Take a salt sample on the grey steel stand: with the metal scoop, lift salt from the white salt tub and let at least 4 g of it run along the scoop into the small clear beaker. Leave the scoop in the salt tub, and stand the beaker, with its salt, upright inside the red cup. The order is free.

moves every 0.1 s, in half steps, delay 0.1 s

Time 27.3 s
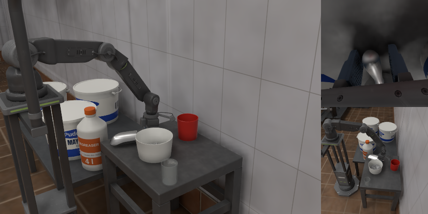C522 R482674589492600498525500403041

R500500500500500500460
hold
hold
hold
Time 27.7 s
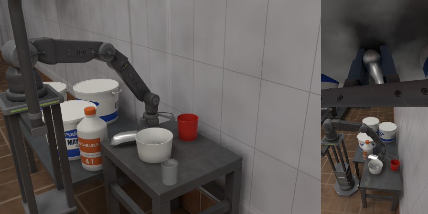C522 R482674589492600498525500403022

R500492500
R500476500
R500448502
R500418502
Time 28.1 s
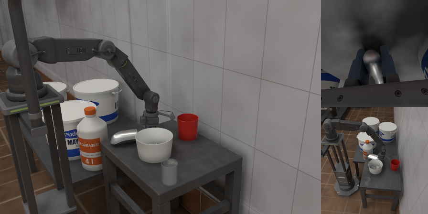C522 R482671589492600498525500403022

R500400500
R500396494498502502500
R499408484492506500500
R500432470484512499500
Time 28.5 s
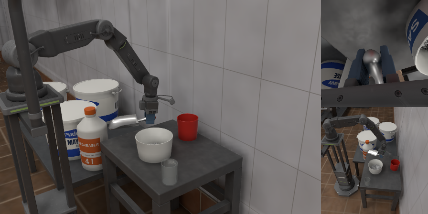C522 R482650588492600497524499403022

R501456458476516497500
R503472448472520498500
R505478444470524494500
R504480442469524490500
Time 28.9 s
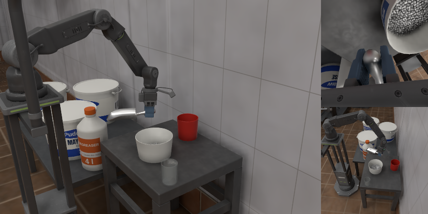C522 R482641579493598481511482402022

R507476443469522488500
R507474445469522486500
R509474447471522484500
R511472451473520482500
